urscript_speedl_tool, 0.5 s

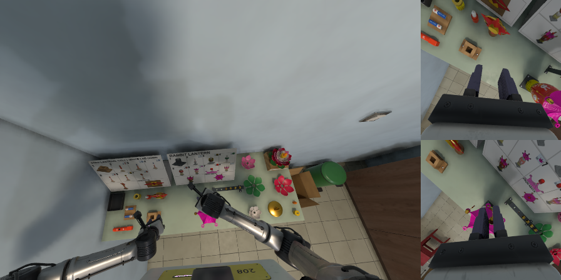R -43 762 20, -32 93 19, 50 0 87, 12. L -279 818 -89, -18 91 37, 90 0 45, 34. Base. Camera 1057, 0 91 40, 100 0 0

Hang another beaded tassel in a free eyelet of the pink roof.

speedl(in_tool([0.013, -0.026, 0.007, 0.00, 0.01, 0.01]), a=5) # right
rq_move(233) # right
speedl(in_tool([0.000, 0.000, 0.000, 0.00, 0.00, 0.00]), a=5) # left
rq_move(163) # left
set_base([0.000, 0.000, 0.000])
